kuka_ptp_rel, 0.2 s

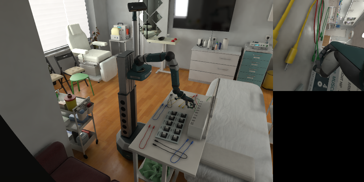R joints 6 68 103 -49 -62, 663 -82 883, 48 -58 -66, 77 64 0, 2, tips 18 35 105, 19 60 107, 7 45 65. Torso joints 798. Base. Camera 770 -1611 1915, -37 79 -49, 91 41 -3

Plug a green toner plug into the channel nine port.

PTP_REL {A1 0.02, A2 0.03, A3 -0.08, A4 0.06, A5 -0.01}
GRIP(0.0)
